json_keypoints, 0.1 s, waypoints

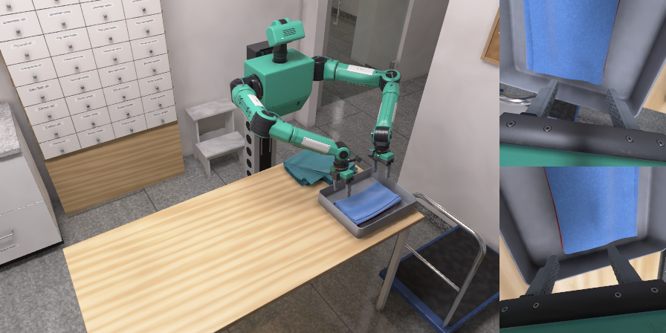R 698 -80 119, 23 0 -97, 97 -1 23, 70. L 698 175 118, 21 0 -98, -98 1 -21, 69. Base. Camera 1662 -1172 1369, -67 41 -62, 53 85 -1
{"right": {"points": [670.5, -80.2, 236.1, 653.8, -79.2, 108.9, 741.8, -80.0, 129.5]}, "left": {"points": [672.9, 174.4, 234.9, 654.5, 175.0, 108.2, 741.9, 174.2, 127.1]}, "base": [0.0, 0.0, 0.000]}

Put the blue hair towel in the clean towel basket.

{"right": {"points": [663.9, -82.4, 285.8, 642.1, -82.0, 159.4, 730.8, -82.6, 176.4]}, "left": {"points": [670.8, 179.5, 284.1, 647.5, 180.5, 158.1, 735.6, 179.7, 173.6]}, "base": [0.1, 0.4, 0.000]}
